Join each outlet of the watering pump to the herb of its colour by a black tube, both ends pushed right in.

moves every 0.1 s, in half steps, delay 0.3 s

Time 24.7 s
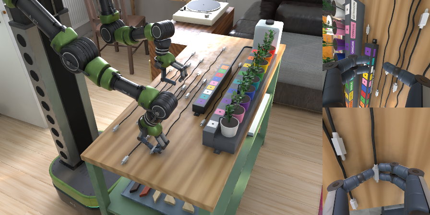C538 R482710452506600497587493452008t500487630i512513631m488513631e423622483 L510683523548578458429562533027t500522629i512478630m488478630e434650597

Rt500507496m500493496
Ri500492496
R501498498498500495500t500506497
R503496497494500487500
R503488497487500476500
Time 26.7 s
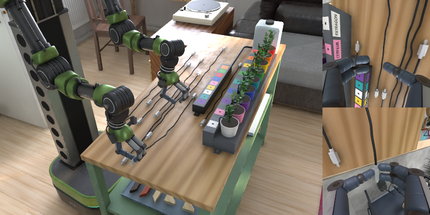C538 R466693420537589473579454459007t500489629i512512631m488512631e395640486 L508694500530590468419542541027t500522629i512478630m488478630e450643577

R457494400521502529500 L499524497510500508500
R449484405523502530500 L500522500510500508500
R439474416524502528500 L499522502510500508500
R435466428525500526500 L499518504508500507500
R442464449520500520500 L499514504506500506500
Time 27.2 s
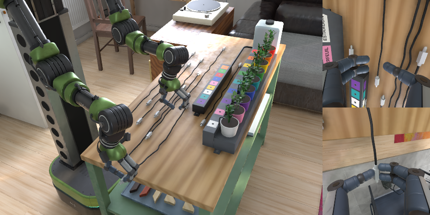C538 R458693400522596482585472455007t500489629i512512631m488512631e404626467 L507699498525594474416534543027t500522629i512478630m488478630e453640572

R453468466515500516500t500506498i500491494 L499510504
R469478485
L499502504502500501500
hold
hold
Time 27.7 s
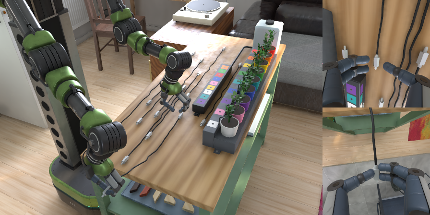C538 R448688389509600495587490452007t500488629i512512631m488512631e409609451 L507702498521595478415529545027t500522629i512478630m488478630e455639569

hold
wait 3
R499494508 L501498503
hold
hold
hold
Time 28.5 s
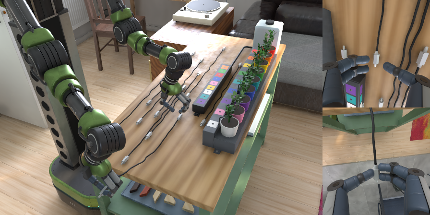C538 R448687388508600496587491452007t500488630i512512631m488512631e409608451 L507703498521596479415528545027t500522629i512478630m488478630e455638569

hold
L503510499508500507500
L505522493516498514500
L507530492521498518500
L505530491522498521500
L504526495519500518500
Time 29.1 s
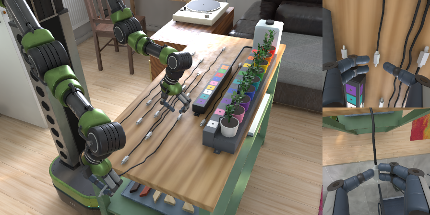C538 R448687389508600495587491452007t500488630i512512631m488512631e409609451 L507704498519596481415526545027t500522629i512478630m488478630e458636566

L501520498516500514500t500496500i500504500m500504500
L499512502511500510500t500495500i500505500m500505500
L499506504508500507500t500495500
Lt500495500i500505500m500505500
Lt500495500i500505500m500505500
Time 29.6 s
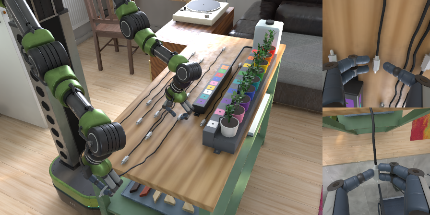C538 R448687389508600496587491452007t500488630i512512631m488512631e409609451 L508710496507600495412508547021t500520629i512481630m488481630e467625554

Lt500495500i500505500m500505500
Lt500495500i500505500m500505500
Lt500500501i500505500m500500501
Lt500498499i500501499m500501499
Lt500495496i500503497m500504497
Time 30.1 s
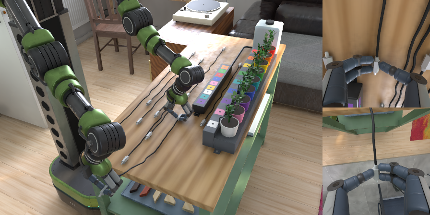C538 R448687389508600496587491452007t500488630i512512631m488512631e409609451 L508710496505600497412506547008t500513630i512487631m488487631e469622552

Lt500491494i500505496m500506496
Li500506496m500506497
Li500507496m500507497
hold
Lt500494497
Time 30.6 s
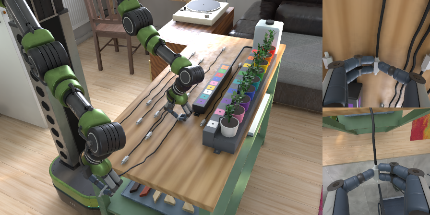C538 R448687389508600496587491452007t500488630i512512631m488512631e409609451 L508710496505600497412506547006t500511628i512488631m488487630e469622552

Lm500507496
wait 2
L500492500495500496500
R499498504 L503486499490500492500
R502502505499502497500 L501474503482498485500
R509508512498506493500 L498464506473496480500
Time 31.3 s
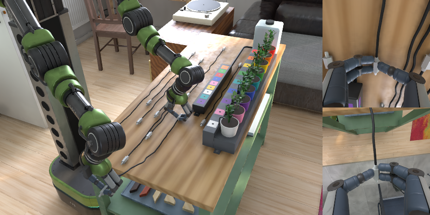C538 R448687389508600496587491452007t500488630i512512631m488512631e409609451 L508710496505600497412506547006t500511628i512487631m488488631e469622553

R521524529494518481500 L495462515466490482500
R536540547493528468500 L491464520461484484500
R545546571491538454500 L491464524458476487500
R548540592492544446500 L490464528455472490500t500495498i500508495
R542522613498548442500 L487456531454470492500
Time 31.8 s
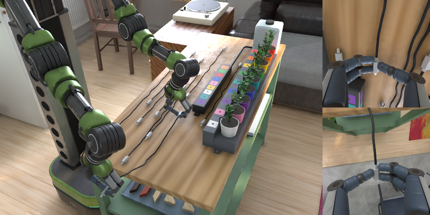C538 R451691391515599493583484446007t500488630i512512631m488512631e406615455 L508704496517597480412524541006t500511628i512487631m488488631e459636566

R532502629503548439500 L485446537453470494500
R520478641509546439500 L479436539453470494500
R507458647512542443500 L477428541455472495500
R496440647517536447500 L475424540457474495500
R488428645519530452500 L475422540461476497500
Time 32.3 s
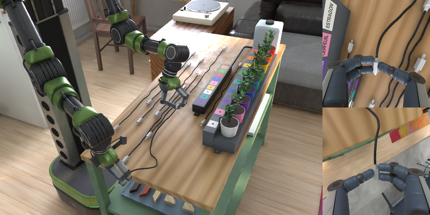C538 R459696409543589482554459427007t500488630i512512631m488512631e390639478 L506697501528587459408537516006t500511628i512488631m488488631e445646585

R483420636520526456500 L474424537465478498500
R480420627520520462500 L475428535468480499500
R480430603517514470500 L477440530475484499500
R483446577514510479500 L483454524481490500500
R489466547509504486500 L489472513
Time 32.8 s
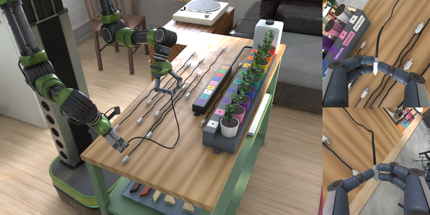C538 R458683437565573479521456413007t500488630i512512631m488512631e371649503 L502682508539573443409540490006t500511628i512488631m488488631e432650599

R496482524505502493500 L495486507
hold
hold
Lt500495499m500508495
R497498501
